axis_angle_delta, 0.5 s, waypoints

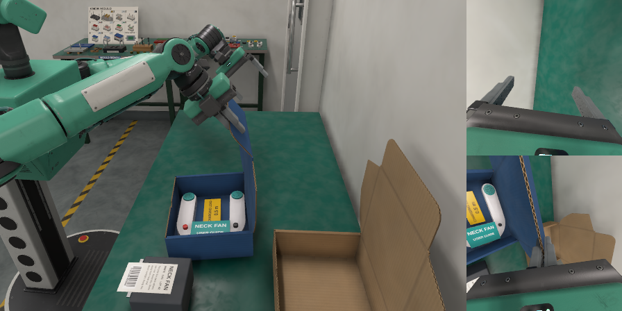R 718 -217 331, 62 9 -78, 77 11 63, 2. L 726 213 277, 70 -8 -71, -71 3 -70, 109. Base. Camera 782 -897 687, -9 84 -53, 99 10 -1

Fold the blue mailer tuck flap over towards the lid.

right position: -2.1 5.3 0.1; rotation: 0.03 -0.19 -0.98 2.9; gripper: 0.0
left position: 0.0 0.0 0.0
base: 0.0 0.0 0.0
